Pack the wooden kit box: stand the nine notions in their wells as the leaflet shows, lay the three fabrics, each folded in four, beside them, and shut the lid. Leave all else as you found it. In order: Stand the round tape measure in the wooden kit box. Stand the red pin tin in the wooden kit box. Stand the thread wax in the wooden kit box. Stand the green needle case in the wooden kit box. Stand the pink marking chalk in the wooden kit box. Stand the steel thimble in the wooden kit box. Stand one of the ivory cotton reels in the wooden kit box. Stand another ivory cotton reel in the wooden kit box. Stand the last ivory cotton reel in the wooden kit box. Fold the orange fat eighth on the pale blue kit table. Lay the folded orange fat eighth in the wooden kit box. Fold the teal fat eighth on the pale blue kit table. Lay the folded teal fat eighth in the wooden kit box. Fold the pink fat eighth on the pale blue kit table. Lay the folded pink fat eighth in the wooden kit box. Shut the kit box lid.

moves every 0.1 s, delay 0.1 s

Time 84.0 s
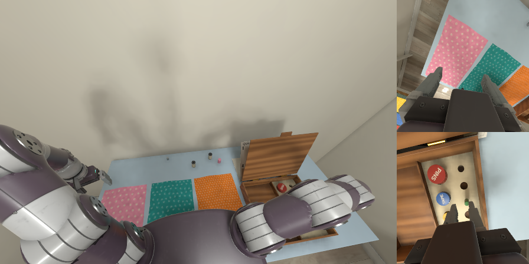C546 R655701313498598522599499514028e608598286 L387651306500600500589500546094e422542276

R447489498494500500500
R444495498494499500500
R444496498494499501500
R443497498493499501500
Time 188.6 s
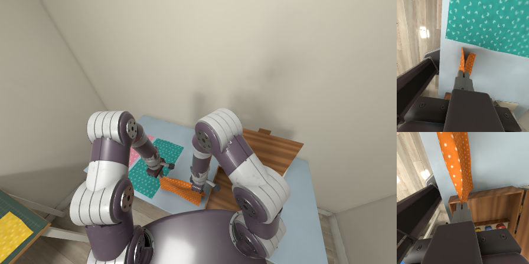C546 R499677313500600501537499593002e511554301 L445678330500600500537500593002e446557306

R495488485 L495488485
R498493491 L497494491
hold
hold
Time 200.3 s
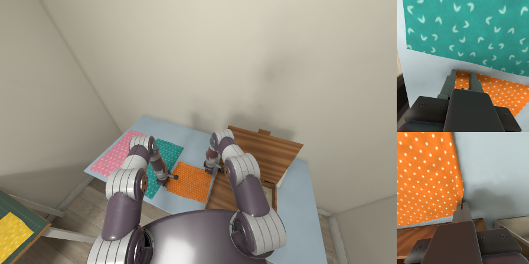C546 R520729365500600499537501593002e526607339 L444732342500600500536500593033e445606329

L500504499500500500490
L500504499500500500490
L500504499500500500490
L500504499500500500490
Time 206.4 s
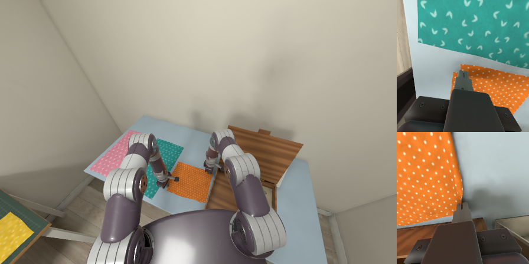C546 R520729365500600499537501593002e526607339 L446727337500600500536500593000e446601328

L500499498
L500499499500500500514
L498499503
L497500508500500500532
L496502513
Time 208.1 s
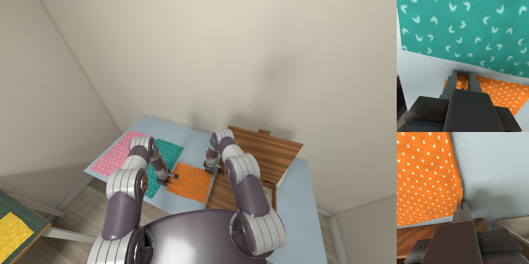C546 R520729365499600499537501593002e526607340 L444732344500600500536500593026e444607329

L500503499500500500490
L500502499500500500491
L500502499500500500492
L500502498500500500495
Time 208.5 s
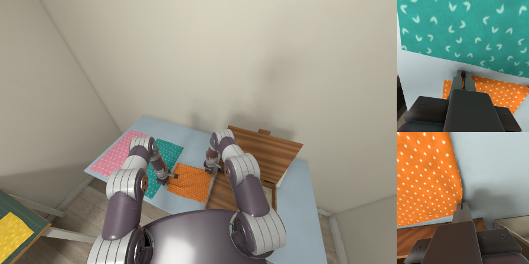C546 R520729365499600499537501593002e526607340 L444732344501600500536500593002e444607329

hold
hold
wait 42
L501495498
L503487497
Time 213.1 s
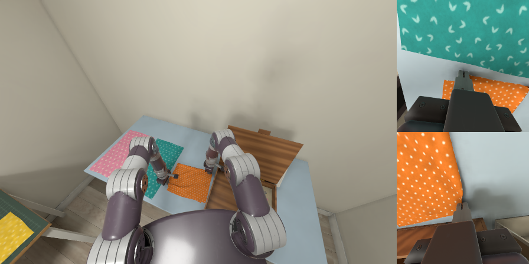C546 R520729365500600499537501593002e526607339 L444732344501600500536500593002e445606329

L506484497
L509486495
L512493494
L512500494
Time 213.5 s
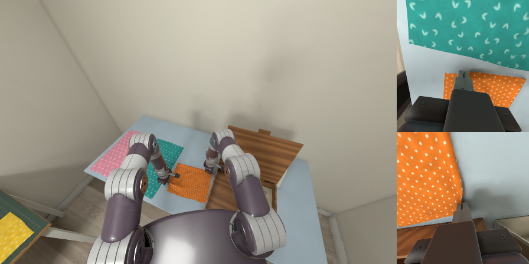C546 R520729365500600499537501593002e526607340 L448727342500600500536500593002e447601329

L510506495
L507508496
L504506498
hold
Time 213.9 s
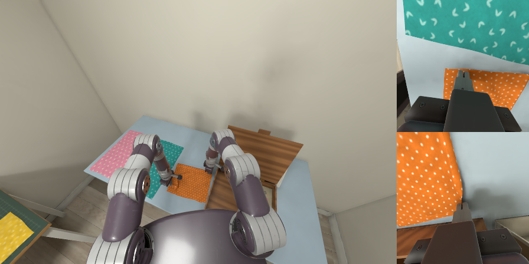C546 R520729365500600499537501593002e526607339 L451729341500600500536500593002e450603329

hold
hold
hold
hold
R500500499500500500524
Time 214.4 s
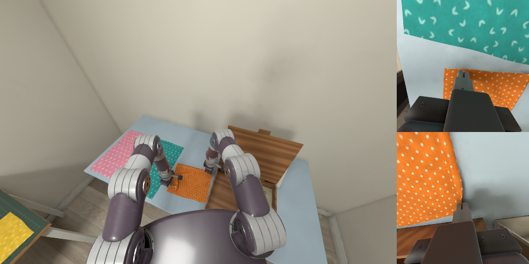C546 R520729365500600499537501593002e526607339 L451729341500600500536500593002e450603329

hold
hold
hold
R500496500
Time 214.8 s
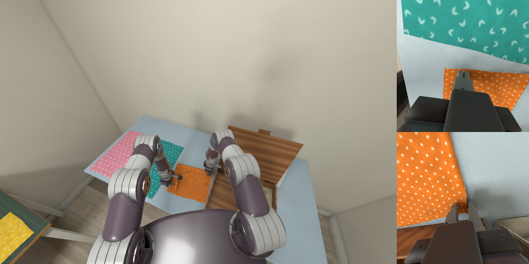C546 R520729365500600499537501593026e526608339 L451729341500600500536500593002e450603329

R500489501
R499480500
R496473495
R491474486500500500504
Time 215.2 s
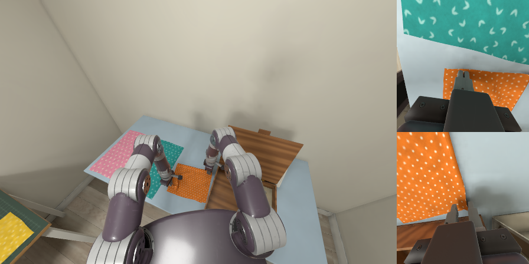C546 R518720364499600500537500593027e525601338 L451729341500600500536500593002e450603328

R484484470
R479494456
R476499451500500499500
R476500451500500499505
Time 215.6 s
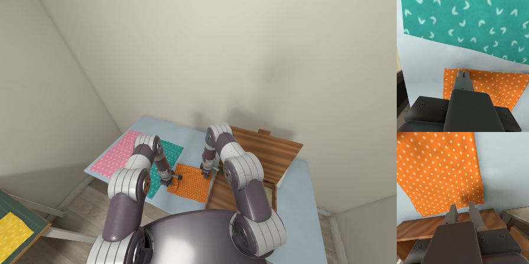C546 R510718347500600500537500593035e517594333 L451729341500600500536500593002e450603329

R476501450500500500500
R478501452
R480501456
R483500462500500500503
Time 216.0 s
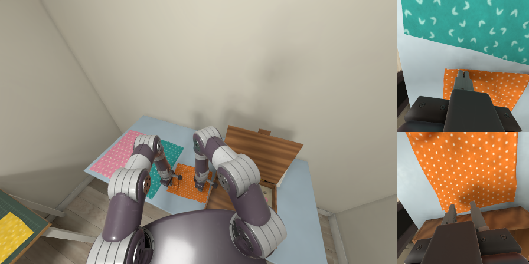C546 R500719328500600501537499593038e505592325 L451729341500600500536500593002e450603329

R486500470500500500500
R490500479
R496500489
R499500497
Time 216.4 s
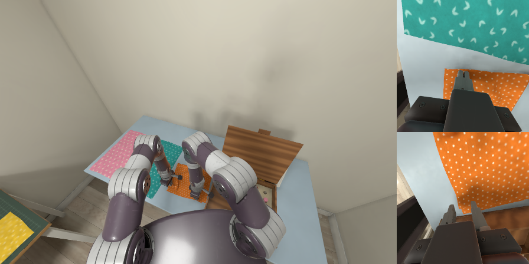C546 R497719321500600501537499593038e498592319 L451729341501600500536500593002e450603329

hold
hold
hold
R504505499
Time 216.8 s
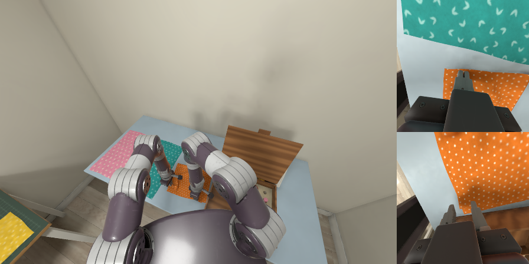C546 R497719321500600500537500593038e498592319 L451729341500600500536500593002e450603329

R508512499
R511519499
R512522499
R509520499
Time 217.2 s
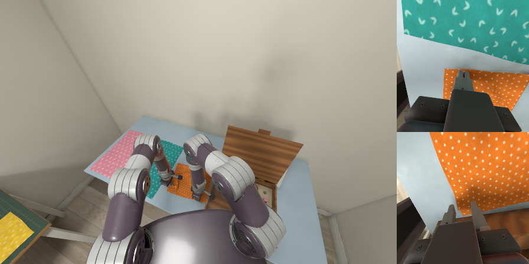C546 R501726322500600500537500593038e500600322 L451729341500600500536500593002e450603329

R505515499
R502510499
R500507499
R500503499
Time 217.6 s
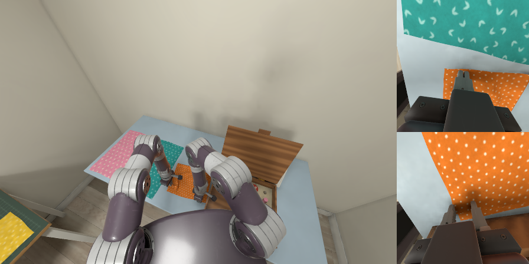C546 R502731322500600500537500593038e500605323 L451729341500600500536500593002e450603329

hold
hold
R500501499499500500490
R500501499499500500490
R501501499500500500490
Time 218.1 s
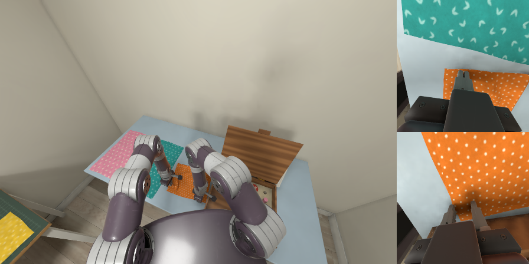C546 R502731322500600500537500593028e500605323 L451730341500600500536500593002e450603329

R501501499500500500490
R501501498500500500490
R501501498499500500491
R501501498499500500495
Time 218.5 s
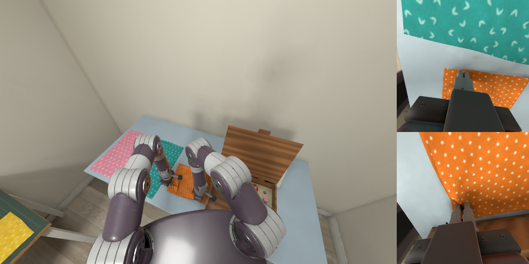C546 R502731322500600500537500593009e500605323 L451729341500600500536500593002e450603329

R501501499500500500495
hold
hold
hold
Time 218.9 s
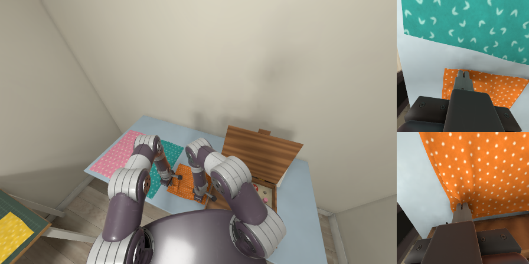C546 R502731322500600500537500593002e501605323 L451729341500600500536500593002e450603329

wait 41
R502495499
R504488499
R506486498
R508489497
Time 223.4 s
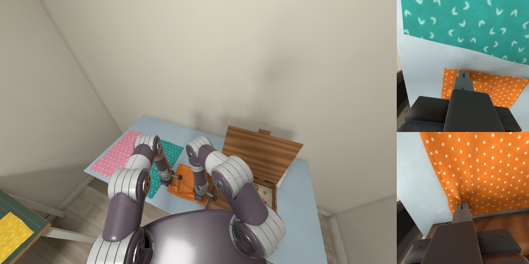C546 R503728322500600500537500593002e502601323 L451729341500600500536500593002e450603329

R510494496
R510499496
R509505496
R507507497
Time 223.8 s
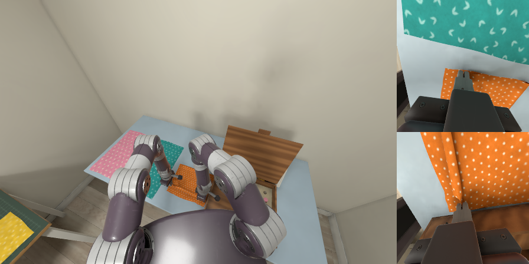C546 R507727320500600500537500593002e504601325 L451729341500600500536500593002e450603329

R504505498
hold
hold
hold
hold
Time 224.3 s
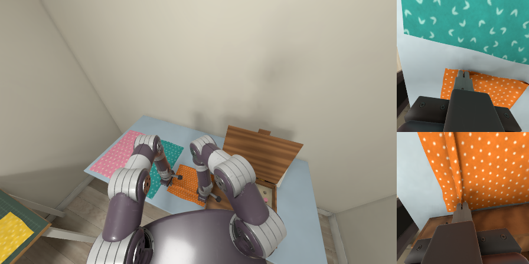C546 R508729320500600500537500593002e505603325 L451729341501600500536500593002e450603329

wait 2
R501499498
hold
R501500499
hold
R501499499500500500540 L500499499500500500540
R501499499500500500540 L500499499501500500540
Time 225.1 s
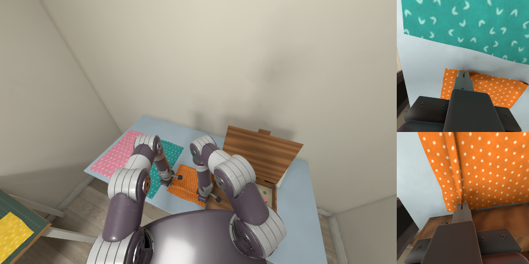C546 R508729320500600500537500593005e505603325 L451729341501600500536500593003e450603329

R500499500500500500524 L500499499501500500527
L501499499500500500500
R500499499 L500499499
R499496495 L499496495
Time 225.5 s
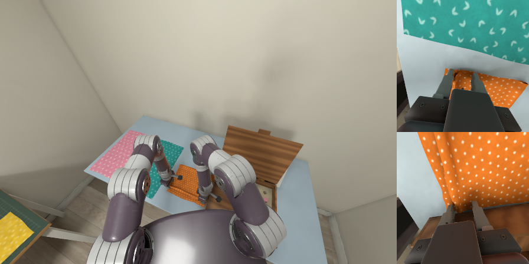C546 R508729320500600500537500593044e505603325 L451729341501600500536500593044e450603329

R497491492 L497492491
R494486489 L496486487
R493481489 L496481485
R494471497500501500500 L500470485500501500500
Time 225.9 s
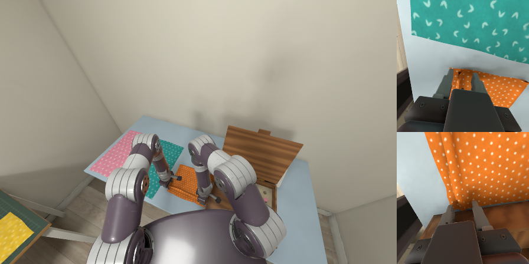C546 R506724316500600500537500593044e502598322 L449724337500600500536500593044e449598327

R497464507500502500500 L505463488500502500500
R500472516500508500500 L507473492500508500500
R502485522499514500500 L506487496499514500500
R504495527499517500500 L504496498499517500500
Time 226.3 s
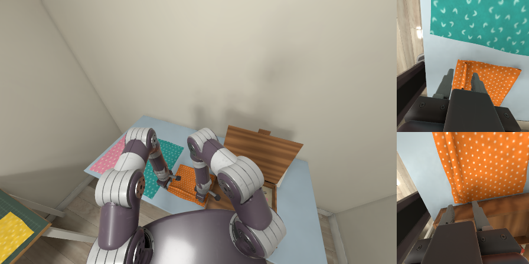C546 R505713321500600501544500590044e506586322 L451714334500600501544499590044e451587324

R505498529500518500500 L504497499500517500500
R505499530500518499500 L505497497500518500500
R505498529500517500500 L505497496500518500500
R505499528500517500500 L505497497500518500500
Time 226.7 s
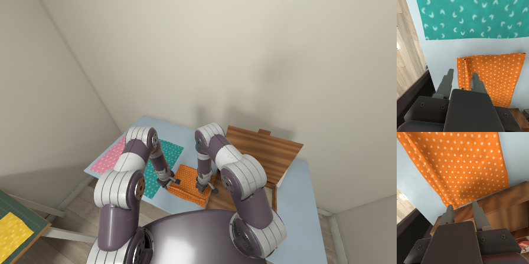C546 R507712334500600499568500574044e512586326 L453713333500600500567500574044e452586322

R504499528501518500500 L506497498500517500500
R504499528501518500500 L506498498500517500500
R503499527500517500500 L506499497500517500500
R500499526500517500500 L507499496500518500500
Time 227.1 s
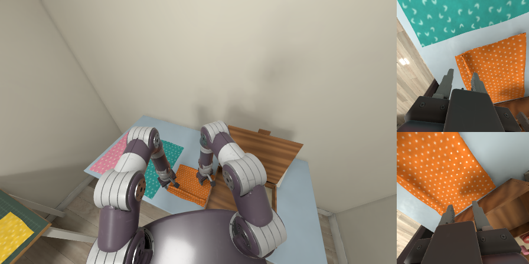C546 R509712346500600499584501554044e516588330 L455712332500600500584500555044e454586322

R498499523501517499503 L508498497500518500500
R497500519501517499500 L508498497500517500500
R495500516501517500500 L509499496500517500500
R494501514500518500500 L510500495500517500500
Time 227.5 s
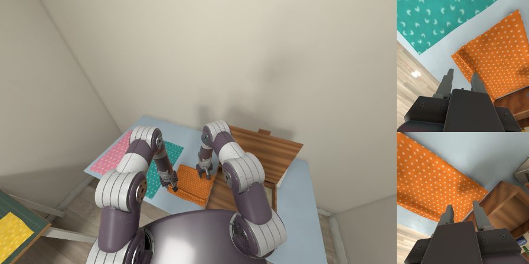C546 R508712354500600499594500534047e516590332 L458712331500600500594500535044e457585321

R493500513500518500503 L512500495500517501504
R492501511500517500500 L514500494500518501500
R490501510501517500500 L517500493501518500504
R489501509501517500500 L519501491501517500500
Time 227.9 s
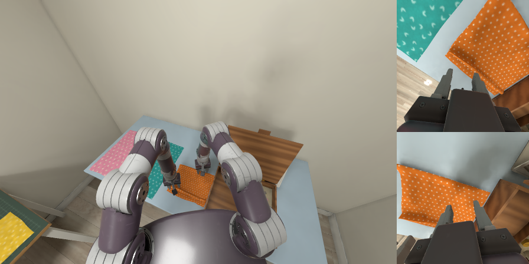C546 R505713360500600499600500509050e515593333 L463712330500600500600500509051e462586319

R489501508501517500504 L519501491500517500500
R488501509500517500500 L520502491500517500500
R488501509500517500500 L520503490500517500504
R489501508500516500500 L519502491500516500500
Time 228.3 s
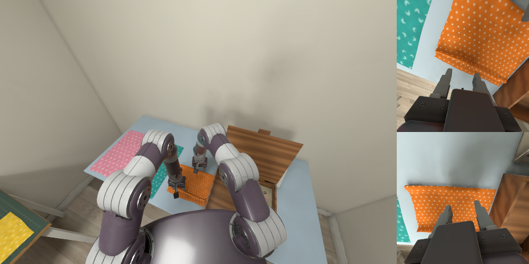C546 R499713364500600499598500481054e513596334 L472713326500600500598500481055e469587316

R490501507501514500500 L516501492500514500500
R492500505501512500500 L513502493500512500500
R494500503501509500503 L510502494500509500500
R497500501 L505501496500505500500
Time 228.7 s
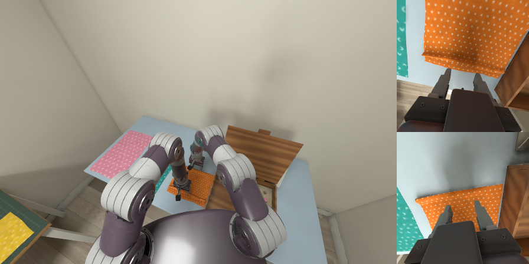C546 R496714367500600500594500465054e511598334 L478714325500600500594500465055e474587314

R499500500500501500500 L502499497
R500499500 L500499498
hold
hold
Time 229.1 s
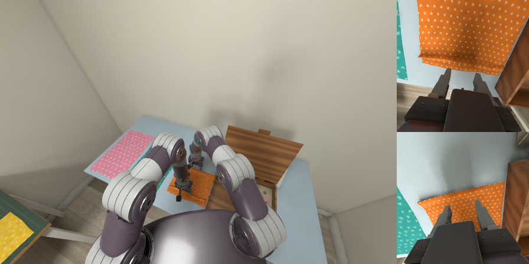C546 R495714367500600499593500463057e511598334 L479714324500600500593500463055e475587314

hold
hold
R500499499500496500500
R500499499500492500497 L500500500
R500499499500487500500 L501500501
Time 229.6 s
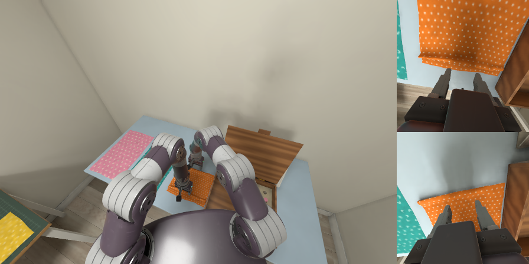C546 R495714367500600499595500470054e511598334 L479714324500600500593500463055e475587315

R499500499500483500500 L501500501500500500497
R499500499500482501500 L500500501
R500499499500482501497 L500500501
R500499499500482500500 L501500501
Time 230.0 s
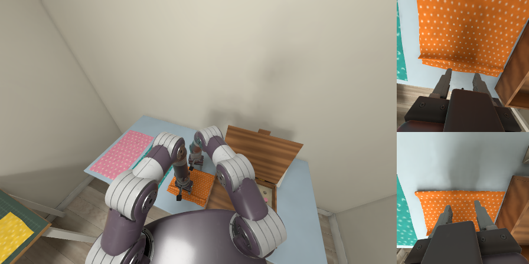C546 R495714367500600499600500496051e511598334 L479714325500600500593500463052e475588316

R500499499500482500500 L501500501501500500497
R500500499500482500500
R500499499500482500497 L501500501
R499500499500482500500 L501500501
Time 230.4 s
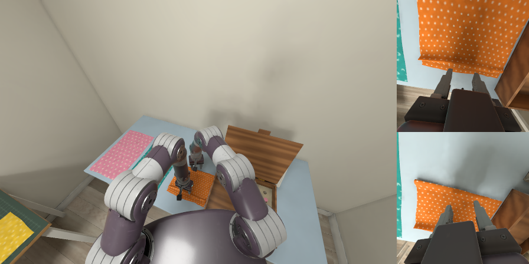C546 R495714367500600499598500519048e511598334 L479714326500600501593501463049e475588315

R499500499500482500500 L501500501500500500497
R500500499500482500500 L500500501
R500499499500482500497 L500500501
R500499499501482501500 L500500500
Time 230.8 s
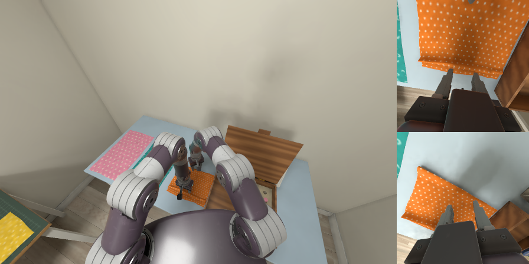C546 R495714367500600500588500547045e510599334 L480715327500600501593500463046e476588316

R499499498501482501500 L501500501500500500497
R500500498500482500500 L501500501
R500500499500482500497 L501501501
R500500500500482500500 L501501501
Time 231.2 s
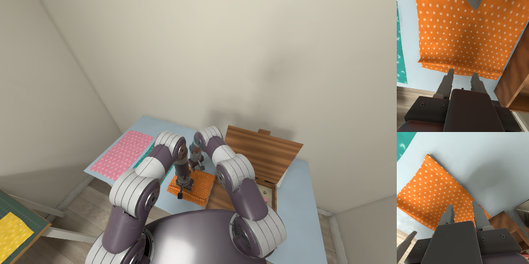C546 R495715367500600500575500566042e510599334 L480715328500600500593500463043e476589317

R499500499500482500500 L501501501500500500497
R499500499500482500500 L501500501
R500500498500482500497 L500500501
R500500499500482500500 L500501501
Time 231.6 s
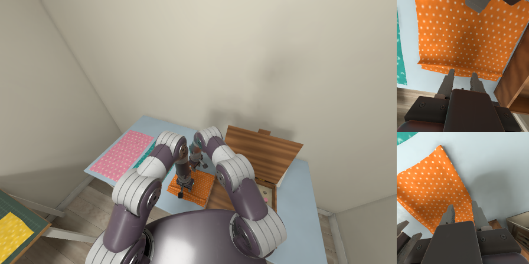C546 R495715367500600500555500583039e510599334 L480716328500600500593500463040e477589318

R500500499500482500500 L501501501
R499500499500482500500 L501501501
R499501498500482500500 L501501501500499500497
R500501498500483500500 L501501501500499500497
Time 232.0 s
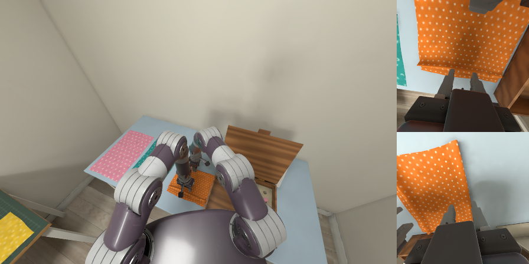C546 R494716367500600500528500596039e510600334 L481716330500600500593500464037e477590319

R500501499500483500500 L501501501
R500501499500482501500 L501501502
R499501499500481501500 L501501502
R500501498500482500500 L501501502
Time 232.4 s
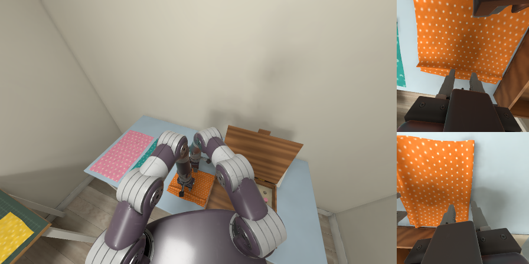C546 R494716367499600500502500600039e510600334 L481717331499600500593500464037e477591320

R500501498501482500500 L500502501
R499501498501482500500 L500502501
R499500499500482500500 L501501502
R499501499500482500500 L502501502
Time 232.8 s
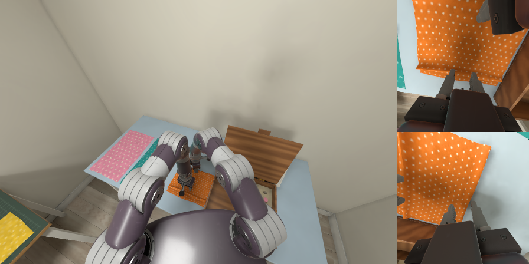C546 R494717366500600500476500597039e510601334 L482718332500600500593500464037e477592321

R500501499500482500500 L501502502
R500502499500483500500 L501502502
R499501499500483500500 L501501502
R499501498500482500500 L501501502
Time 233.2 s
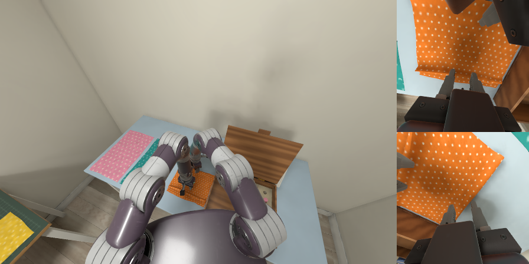C546 R494718366500600500452500588039e510602334 L482719333500600500593500464037e478593321

R499501498500482500500 L501502502
R500502498500482501500 L501502502
R500502499500482501500 L501502501
R500502498500482500500 L501502501
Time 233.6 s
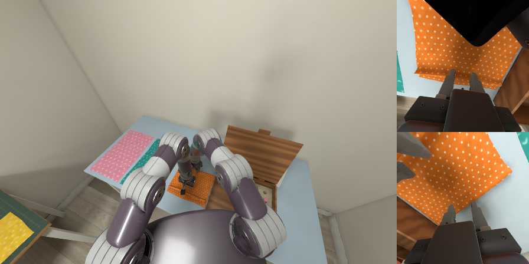C546 R494719366500600500431500572039e510603334 L483720334500600500593500464037e478594322

R499501498501482500500 L501502502
R499501498501482500500 L501502502
R499501499500482500500 L501502502
R500502499500483500500 L501501502
